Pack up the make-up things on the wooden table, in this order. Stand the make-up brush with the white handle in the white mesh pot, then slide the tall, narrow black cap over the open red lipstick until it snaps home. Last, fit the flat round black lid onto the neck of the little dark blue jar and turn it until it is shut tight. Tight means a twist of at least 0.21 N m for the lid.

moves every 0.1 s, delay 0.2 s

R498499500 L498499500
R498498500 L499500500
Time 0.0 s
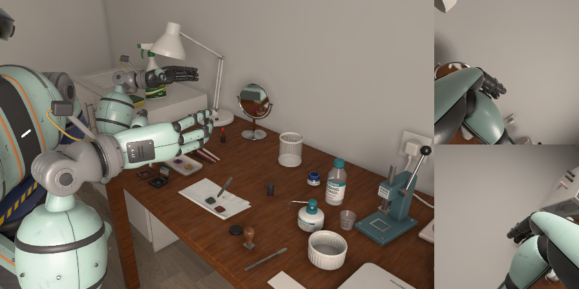C527 R482560402521503598598499479096t515488623i521606624m504606625r487607622e433637340 L471584546571494430430503428096t515512623i521394624m504394625r487393622e397651512

R498495500e499498500 Le504498497
R498492501e498494501 Le503495494
R498488501e498491501 L498500500e502492492
R498486500e497488500 Le501490490
R498483500e498485500 L498501501e501488488
R498481500e497483500 Le501486487
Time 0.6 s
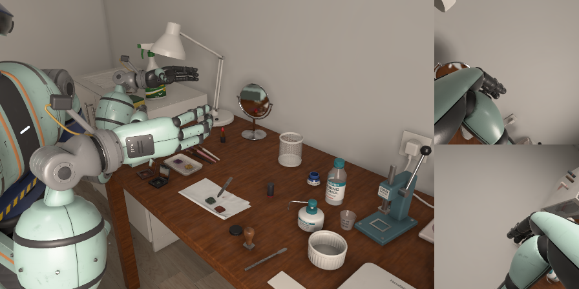C527 R482557402521503598598500479096t515488623i521606624m504606625r487607622e433635340 L471585546571494430430503428096t515512623i521394624m504394625r487393622e397649510

R498480501e498482501 Le501485487
R498479501e498481500 Le502484487
R498478500e498481500 Le502484487
R498478500e498481500 Le502483488
R498479500e497482501 Le502483488
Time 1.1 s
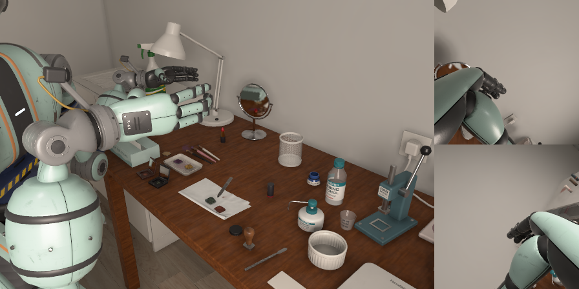C527 R482547402521503598598500479096t515488623i521606624m504606625r487607622e433625340 L471585547571494430430503428096t515512623i521394624m504394625r487393622e395642504

R498482501e497484501 L499500500e503484490
R497484501e498486500 L499499500e503486492
R497486500e499489500 Le504489494
R497489500e499492501 Le504492496
R497492501e499495501 L498499500
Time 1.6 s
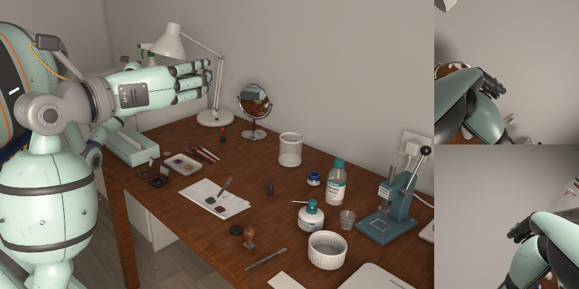C527 R482537402521503598598500479096t515488623i521606624m504606625r487607622e433615340 L471585546571494430430503428096t515512623i521394624m504394625r487393622e393633498

hold
hold
hold
Lm500501500
Li498500500m500515500r500508501
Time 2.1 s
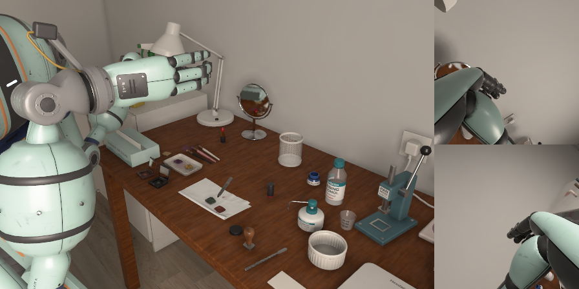C527 R482535402521503598598500479096t515488623i521606624m504606625r487607622e433612340 L471585546571494430430503428096t515512623i521394624m504394625r487393622e393631496

Li496500500m500547485r500538496
Li495500500m501555465r502563471
Lm502543453r502555450
Li498500500m502519463r503529453
Lr501505472
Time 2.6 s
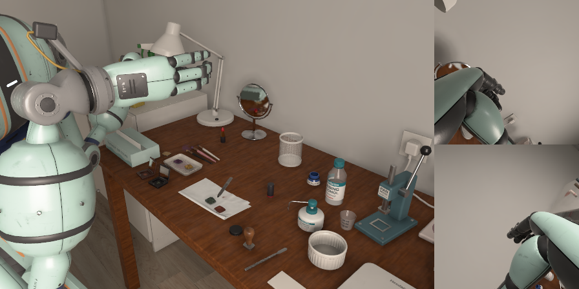C527 R482535402521503598598500479096t515488623i521606624m504606625r487607622e433612340 L471585546571494430430503428081t515512623i518394624m504438611r487432617e393631497

hold
Lr500499495
L500502500501500501500t500497501i500503501
L503508500503500503500t500493501i499507501
L509517501507499508500t500490501i499510501
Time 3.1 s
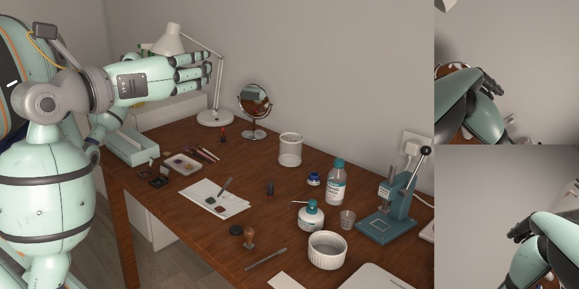C527 R482535402521503598598500479096t515488623i521606624m504606625r487607622e433612340 L471585546571494430430503428072t515512623i516395624m506457575r490460567e393631497

L515527501511499513500t500489501i500511501
L519534501514499516500t500495500i500506500
L522538501515498518500t500495500i500505499
L523540500516498519500t500496499
L523541499517498519500t500490501i500510501m500500499r500500499e508498508
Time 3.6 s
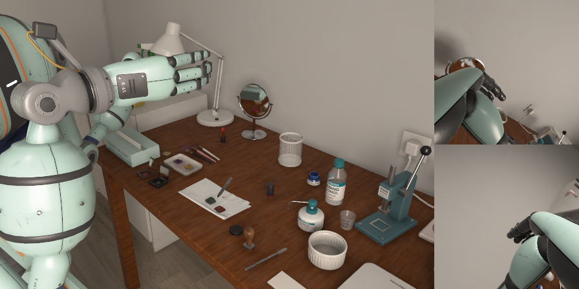C527 R482535402521503598598500479096t515488623i521606624m504606625r487607622e433612340 L477597547571517432430502428053t515500625i515408626m506457574r490459566e390630500

L522540501517498518500t500499500i500501500m500499500r500501500e512498508
L521539504516499518500t500501500i500499500
L514537512515499518500r500500501
L505533522515498517500
L498530530514498516500i500499500
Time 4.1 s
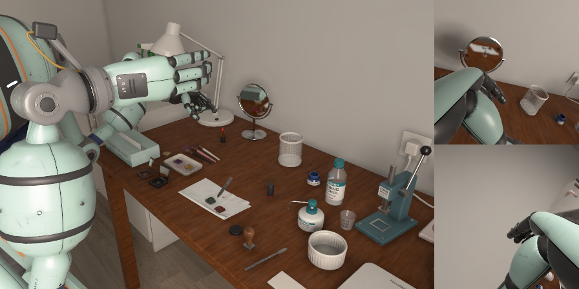C527 R482535402521503598598500479096t515488623i521606624m504606625r487607622e433612340 L490620548559559445432500427046t515495625i515413625m506456574r490460566e391629504

L494527535512498514500
L495522535510499511500m500501500
L500516532507499508500
L503510525504499504500
L503505516
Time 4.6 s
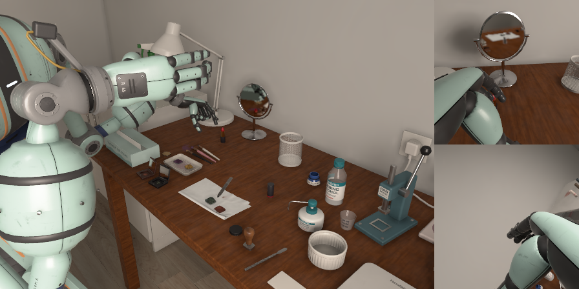C527 R482535402521503598598500479096t515488623i521606624m504606625r487607622e433612340 L490637564541584464434500425048t515497624i515410625m506456574r490460566e392624515

L502501508
L500499503500500500500
hold
hold
hold
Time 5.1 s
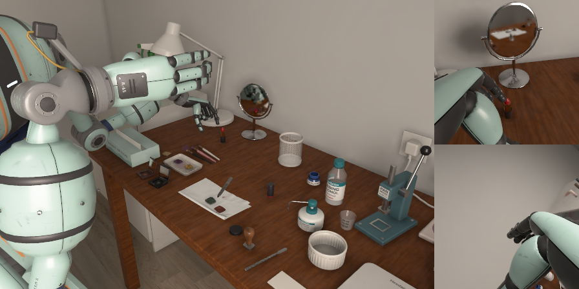C527 R482535402521503598598500479096t515488623i521606624m504606625r487607622e433612340 L492640572538586467434500424048t515497624i515410625m506457574r490460566e395622520

hold
hold
L498499499
hold
hold
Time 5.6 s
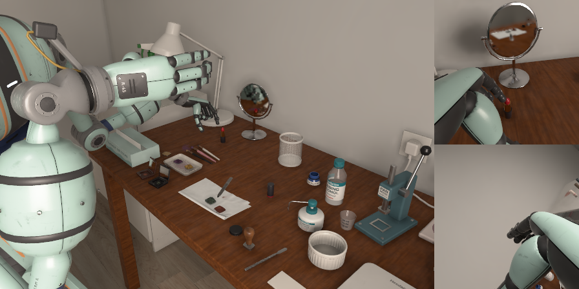C527 R482535402521503598598500479096t515488623i521606624m504606625r487607622e433612340 L492640572538587467434500424048t515497624i515410625m506457574r490460566e395622520

hold
L497504500500497500500
L496510499500493500500
L494517498500488500500
L493522497500484500500
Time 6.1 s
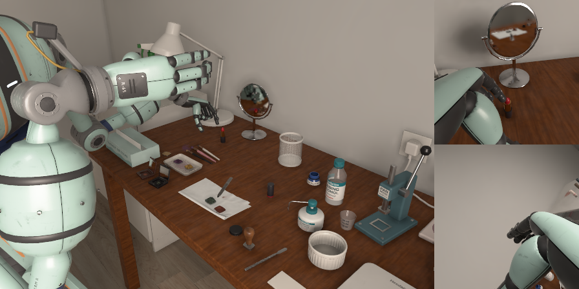C527 R482535402521503598598500479096t515488623i521606624m504606625r487607622e433612340 L491641572538587468436500423048t515497624i515410625m506457574r490460566e394622519

L492524496500483499500
L493524496500483499500
L494521497500487500500
L496517498501492500500
L497515499
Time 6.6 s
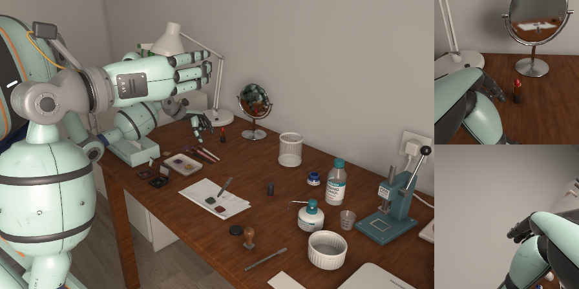C527 R482535402521503598598500479096t515488623i521606624m504606625r487607622e433612340 L488652571546586479459500409048t515497624i515410625m506457574r490460566e394629505

L498513500500499500500
L498509500
L499505500
L499505500
Lt499499500
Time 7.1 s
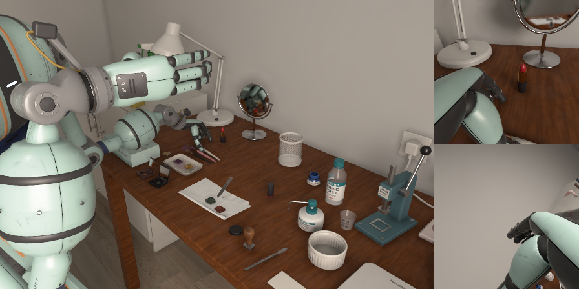C527 R482535402521503598598500479096t515488623i521606624m504606625r487607622e433612340 L487660571548586483466500406048t516497624i515410625m506457574r490460566e394630500

hold
Lt498498500
hold
L500502500
L501500501t497498500
L504499503i500499500
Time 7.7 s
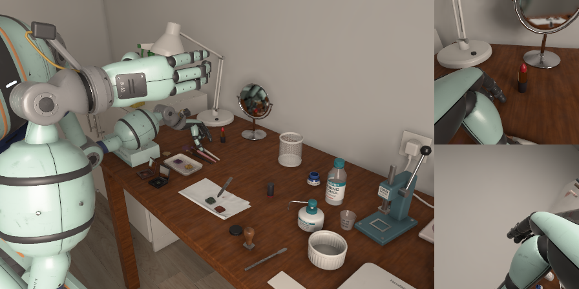C527 R482535402521503598598500479096t515488623i521606624m504606625r487607622e433612340 L487660571548586483466500406049t516497624i515411625m506457574r490460566e394630501

L505498504t498497499
L505499505
L506499506
L506499505t501501500
L504499504
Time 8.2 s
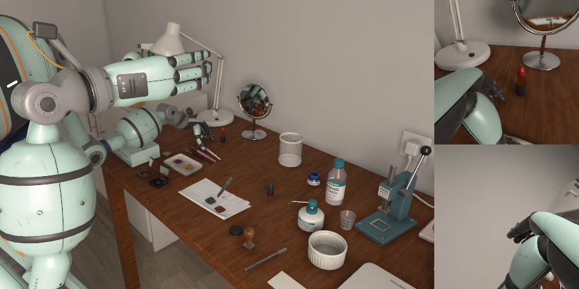C527 R482535402521503598598500479096t515488623i521606624m504606625r487607622e433612340 L490660573547586483466500406047t514495623i515410625m506457574r490460566e397629502

Lt501502501
L500499501
L499499500
hold
hold
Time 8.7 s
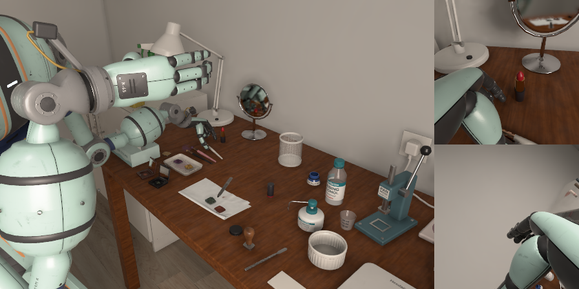C527 R482535402521503598598500479096t515488623i521606624m504606625r487607622e433612340 L492659575547586483466500406048t515496624i515410625m506457574r490460566e399629504

hold
hold
L498499499t500498498i500503496
L497498497t500495492i500506491
L497498497500501500500t500491486i500509486
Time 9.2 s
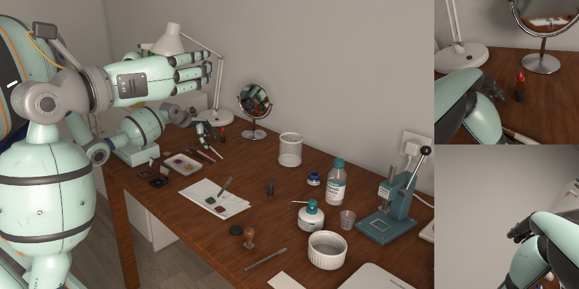C527 R482535402521503598598500479096t515488623i521606624m504606625r487607622e433612340 L492659574547586483466500406048t515497624i515410625m506457574r490460566e399629504

L498499497500503500500t501490485i501509487
L499499497500505500500t501490489i501509491
L499499497500507500500t501490495i501510497
L499500497500509500500t501490498i501510499
L499501497500511500500i501505500
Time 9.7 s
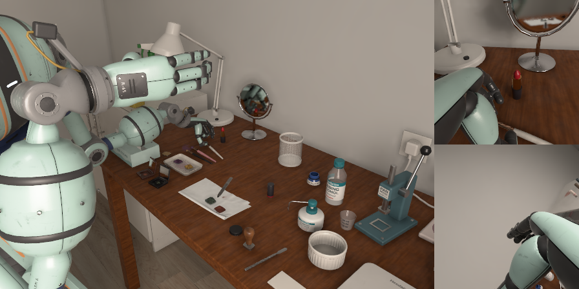C527 R482535402521503598598500479096t515488623i521606624m504606625r487607622e433612340 L492659573546587481461500408027t516483607i516424608m506457574r490460566e397629504

L500501496499513500500t501494500i501505500
L500500496499514500500t500500499i501505498m500500499r500500499
L499503496500515500500t500506500i500501500m500499500
L499506497500515500500t500503500i500501500
L499507497500515500500t500498500
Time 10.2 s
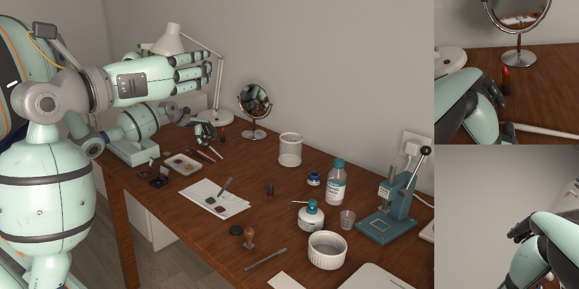C527 R482535402521503598598500479096t515488623i521606624m504606625r487607622e433612340 L492660570540587470441500419013t517474606i518435607m506457574r490460566e393626512

L499506496500514499500r500500501
L498506496499513499500i500501500
L498505497499512500500t501492498i501508497m500500498r500500498
L497504498500509500500t501499500i500499500m500501500r501500500
L497503497500507500500r500500501
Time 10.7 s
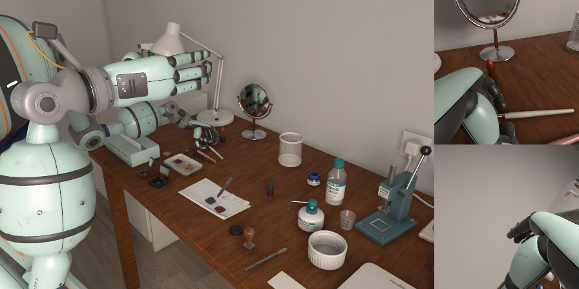C527 R482535402521503598598500479096t515488623i521606624m504606625r487607622e433612340 L492663568531586461422500438013t517473606i518435608m506456574r490460566e392622520

L498502498500505500500t500503501m500500501r500500502
hold
L499503498499501500500
hold
Lt499500501i499500501
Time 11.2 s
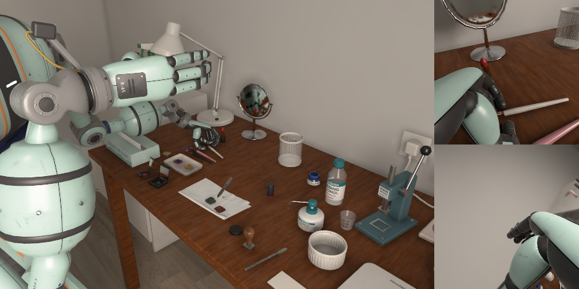C527 R482535402521503598598500479096t515488623i521606624m504606625r487607622e433612340 L491664567528587459416501446012t518472606i518434607m506456574r490460566e393620523

hold
hold
L499503499t499501501
hold
Lt499499500i500502500
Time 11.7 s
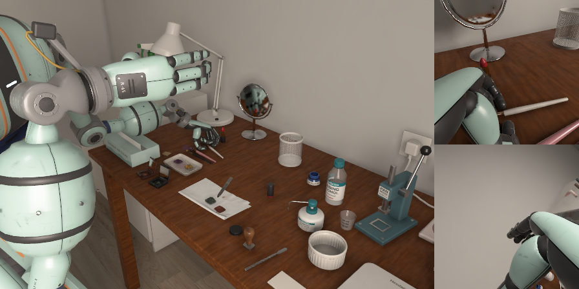C527 R482535402521503598598500479096t515488623i521606624m504606625r487607622e433612340 L491664567528587458416501446012t518472606i517434608m506456574r490460566e393620523

Lt500495500i501505500
hold
Li501505500
Li500505500
Li500505500
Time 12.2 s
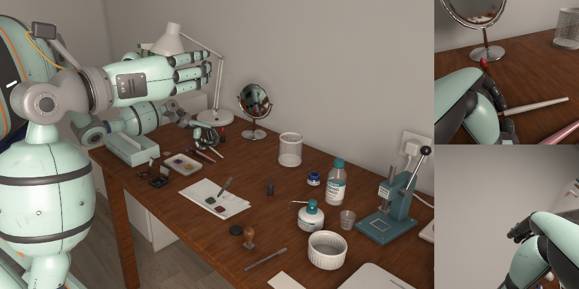C527 R482535402521503598598500479096t515488623i521606624m504606625r487607622e433612340 L491664567527587458416501446006t518468606i518438608m506456574r490460566e393620523

Lt500498500i499500500
Lt500497500i500499500
Lt500496500
Lt499496500
hold
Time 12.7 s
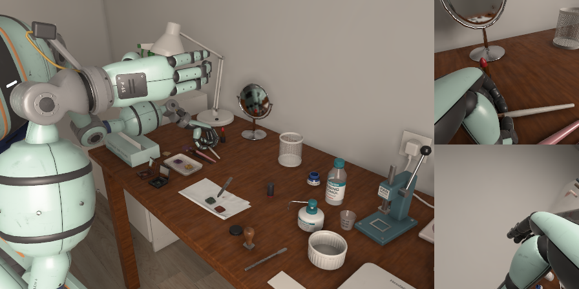C527 R482535402521503598598500479096t515488623i521606624m504606625r487607622e433612340 L491664567527587458416501446001t518465606i518441607m506456574r490460566e393620523

Lt499497500
hold
hold
Lt499502500i500501500
Lt500500498i501503498m500500498r500500498
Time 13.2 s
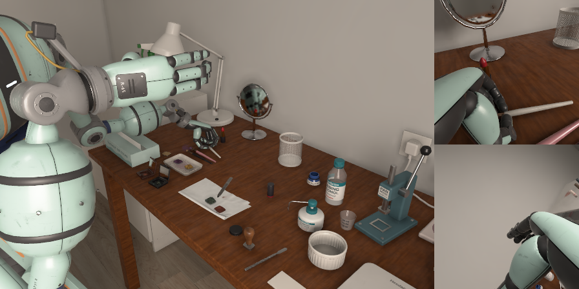C527 R482535402521503598598500479096t515488623i521606624m504606625r487607622e433612340 L491664567527587458416501446000t518462606i518441608m506456574r490460566e393620523

Lt500499498i501504498m500500497r500500497
L498501499t500498499m500500497r500500497
L498498499i500502500m500500497r500500497
L499491499m500500497r500500497
L500484499m500500497r500500497
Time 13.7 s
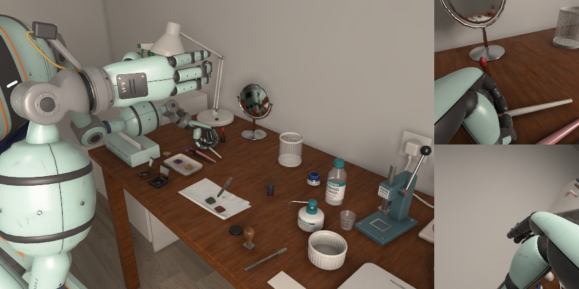C527 R482535402521503598598500479096t515488623i521606624m504606625r487607622e433612340 L491664567527587458416500446000t518462605i519443606m506456571r490460563e393620523

L501476498501500500500t500499500i500501500m500500497r500499498
L503469496503501500500
L510465488507504500500
L518463480511508501500t500498499
L525462473515510501500m500500501r500500501e520496505
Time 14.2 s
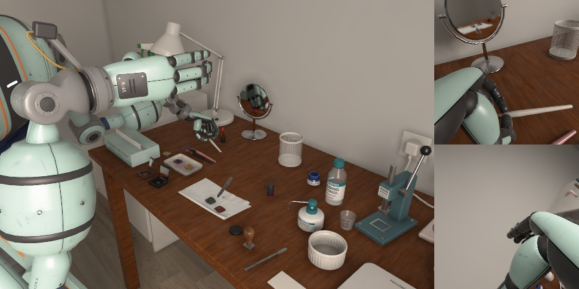C527 R482535402521503598598500479096t515488623i521606624m504606625r487607622e433612340 L493653566527588461415502447000t518463606i519443607m506456567r490459560e391619524

L528462469517511501500e525495504
L529462467518511500500
L529463469518511500500
L531468474519512501500
L534472481519512501500
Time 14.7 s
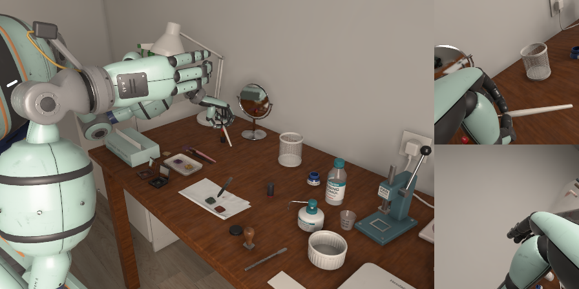C527 R483535402521503598598500479096t515488623i521606624m504606625r487607622e433612340 L507633551520597484407514466000t518462606i519443608m506456568r490459560e397617527

L538478490519512501500
L541482497520513501500
L542484500520513500500
L541485500520513500500
L541486500520513500500i500502499
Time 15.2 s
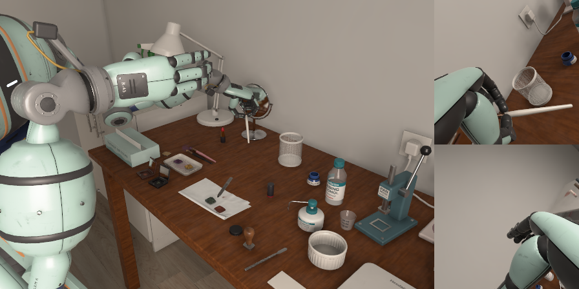C527 R483535402521503598598500479096t515488623i521606624m504606625r487607622e433612340 L527621545517597516402518494000t518462606i519443608m506456568r490459560e414608533

L542486500521513500500t500498499m500500499r500500499
L542486500521512500500t500497499i500503499
L541486500520512500500m500500498r500499498
L539487500519513501500r500499498
L535488500518512501500m500499498
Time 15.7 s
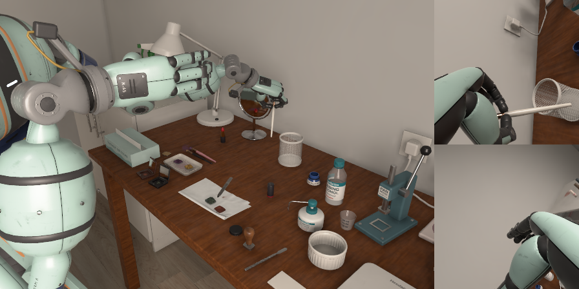C527 R483535402521503598598500479096t515488623i521606624m504606625r487607622e433612340 L551613546523585547404514523000t518462606i519443607m506456567r490459560e434597532

L527490500514509500500t501496498i501503498
L517494500509506499500r500500499
L506497499t500497499i500503499
L500499499t500498499i500502500m500500501r500500501
Lm500501502
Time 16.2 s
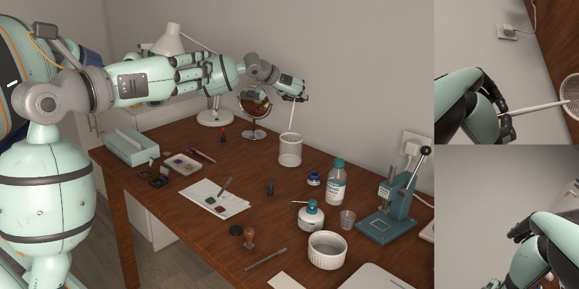C527 R483535402521503598598500479096t515488623i521606624m504606625r487607622e433612340 L567608547531571563409504541000t518462606i519444607m506455565r490458558e447588527

Lr500501502
L497500500500500500500m500501502r500501502
L497504499
L497511499
L497522499
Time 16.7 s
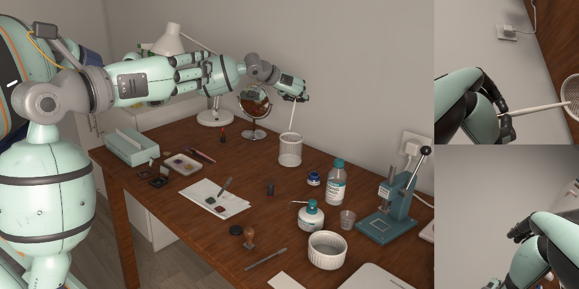C527 R483535402521503598598500479096t515488623i521606624m504606625r487607622e433612340 L567608547532571563409504541000t518462606i519443608m506456567r490459560e448588527

L497531499
L496537499
L496538498
L496535498
L496529499
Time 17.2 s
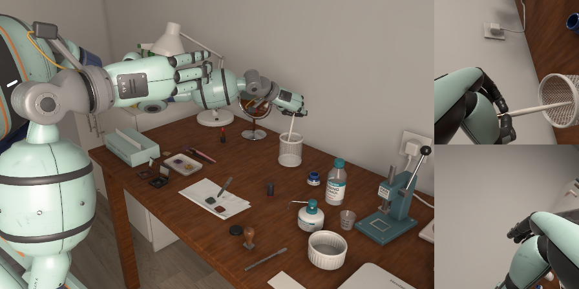C527 R483535402521503598598500479096t515488623i521606624m504606625r487607622e433612340 L566623546532571563409504541000t518462606i519443608m507457567r490459560e446593525

L497521499
L497515499
L497508499
L496504499
L497501500
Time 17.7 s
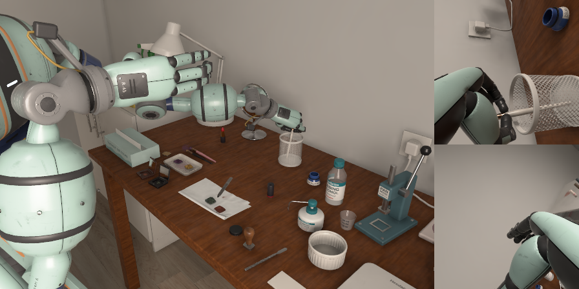C527 R483535402521503598598500479096t515488623i521606624m504606625r487607622e433612340 L566636546532571563409504541000t518462606i519443608m506457567r490459560e446597521

hold
hold
L497498499
hold
Lt500499500i500502499
Li500501500
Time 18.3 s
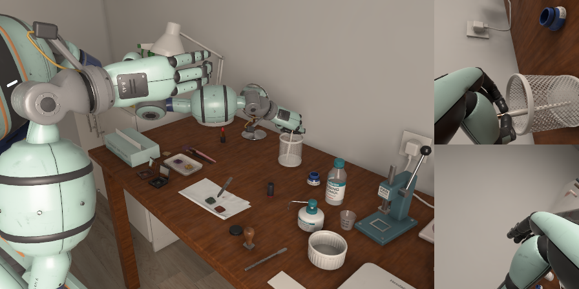C527 R483535402521503598598500479096t515488623i521606624m504606625r487607622e433612340 L566637546532571563409504541000t518462606i519443608m506457567r490459560e446597521

Lt500501500i500499500
hold
Lt500501500i500499500
Lt500501500i500499500
Lt500503500i500497500
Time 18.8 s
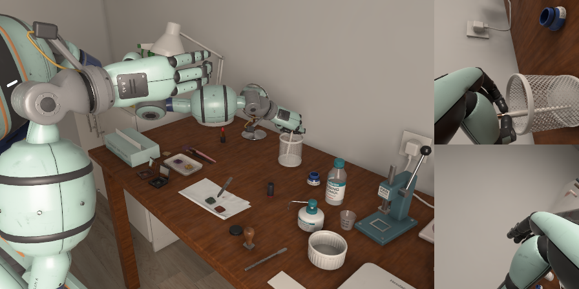C527 R483535402521503598598500479096t515488623i521606624m504606625r487607622e433612340 L566637546532571563409504541000t518463607i518442608m506457567r490459560e446597521

Lt500507500i499493499m500500502r500501502
Lt500510501i499491499m500500504r500501504
Lm500500505r500501504
Lt499505500m500500504r500500503
Lm500500503r500500502
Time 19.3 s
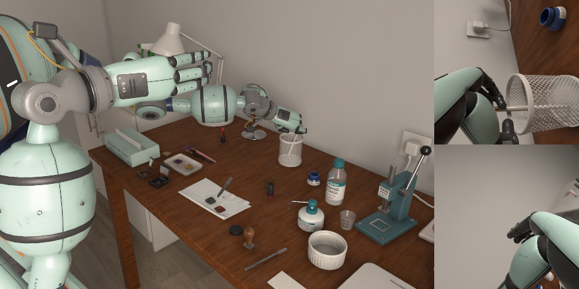C527 R483535402521503598598500479096t515488623i521606624m504606625r487607622e433612340 L566637546532571563409504541010t518471607i518434607m506457570r490460563e446597521

hold
L497496498r500500501
L496492496
L494485492
L492479489
L492471488
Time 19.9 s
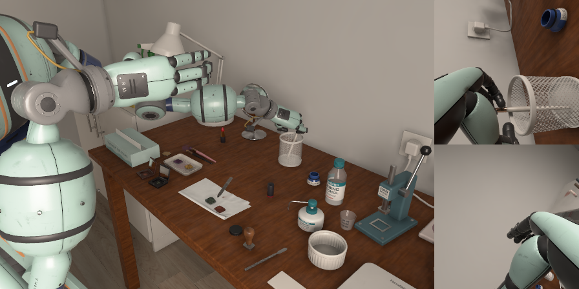C527 R483535402521503598598500479096t515488623i521606624m504606625r487607622e433612340 L566636545532571563409504541015t517474607i517432607m506457574r490460566e445597521

L492463488
L493456489
L494456489
L495466492
L496478495
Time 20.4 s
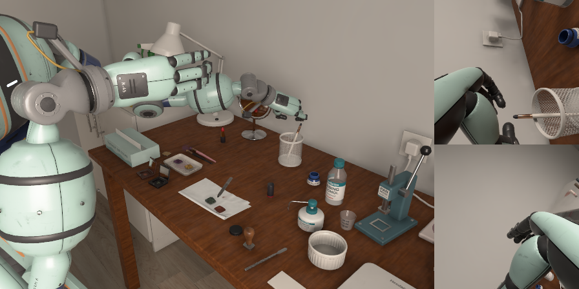C527 R483535402521503598598500479096t515488623i521606624m504606625r487607622e433612340 L563619539532571563409504541015t517474607i517432607m506457574r490460566e443596525

L497489498
hold
hold
hold
hold
hold
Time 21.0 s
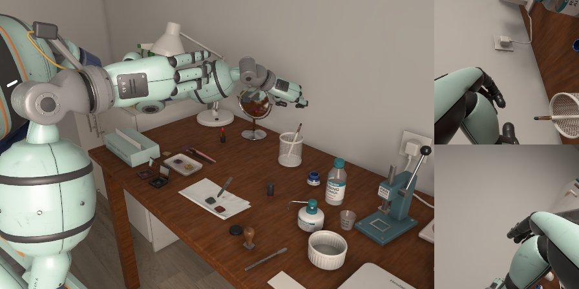C527 R483535402521503598598500479096t515488623i521606624m504606625r487607622e433612340 L562609536532571563409504541015t517474607i517432607m506457574r490460566e444594526

L497500501
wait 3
Lt500500501i500499503m500500501
Lt501506509i499491511m499499512
L498499500t500519517i501477517m498487534
Lt500530515i503468513m499456547
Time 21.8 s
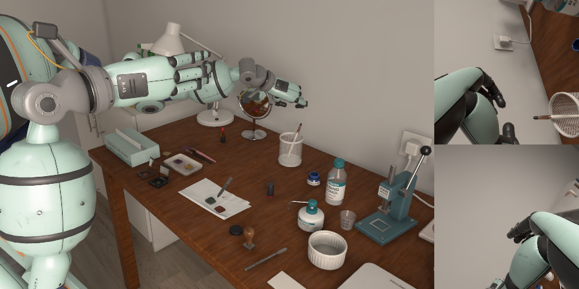C527 R483535402521503598598500479096t515488623i521606624m504606625r487607622e433612340 L561609536532571563409504541015t517474607i517431609m506457575r490460566e444594526

Lt498531508i506473506m501442538
Lt499520501i506486500m502451517
Lt498509499i504495499m501474502
Lt499503499m500490499
hold
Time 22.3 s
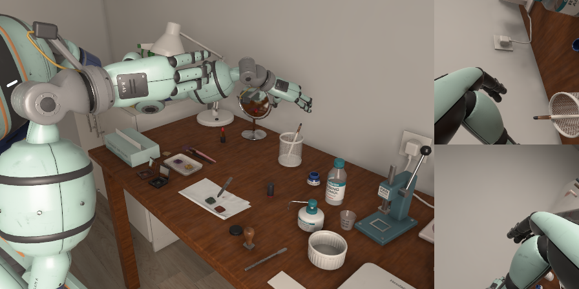C527 R483535402521503598598500479096t515488623i521606624m504606625r487607622e433612340 L561609536532571563409504541096t516510624i523396625m506400626r490460566e444594526

L497499497499499500500t500496501i500503500m500505500
L495500493497497500500t500492501i500507500m500509500
L492503485493493500500t500489501i500509500m500512500
L488505476488489500500t500489500i500507499m500511500
L485506469485486501500t500489500i500507499m500511500
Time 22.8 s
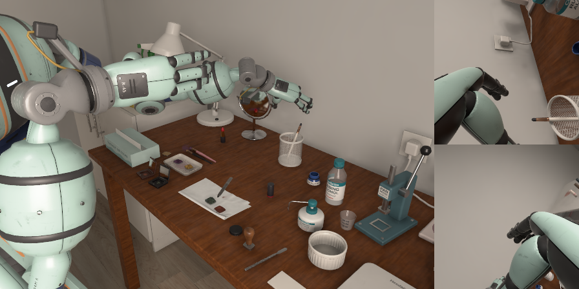C527 R483535402521503598598500479096t515488623i521606624m504606625r487607622e433612340 L560609534530573562408505538089t515506624i523402626m506401625r490460566e444594525

L483508465484484501500t500489500i500509500m500511500
L483508463483483501500t500489500i500510500m500512500
L483508463482483501500t500489500i500511500m500512500
L483508464483483501500t500489500i500511500m500511500
L482508464483483501500t500491500i500510500m500505500
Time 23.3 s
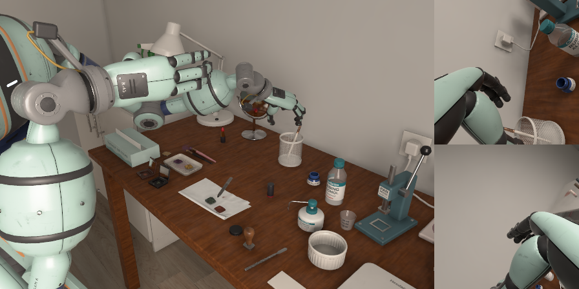C527 R483535402521503598598500479096t515488623i521606624m504606625r487607622e433612340 L552614516514589544401511509057t515489624i523416625m506418625r490460566e445602515

L483508464483484501500t500498500i500505500m500504500
L483509464483484501500t500498500i500503500
L483510466484484501500t500498500i500502500m500503500
L484512469485486501500t500488498i500506499m500506498r500500498
L487518477488489501500t500499500i500501500m501500500r500500501
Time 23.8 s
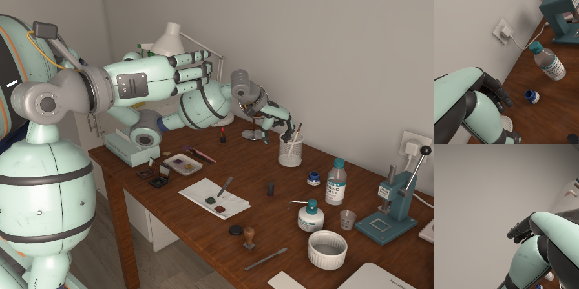C527 R483535402521503598598500479096t515488623i521606624m504606625r487607622e433612340 L543620496503599515403506475038t515480624i523427625m506428625r490460566e444610501

L491526486493493501500m500498500r500500501
L495531493497497500500r500500501
L497532498499499500500
L498526500
L499517501
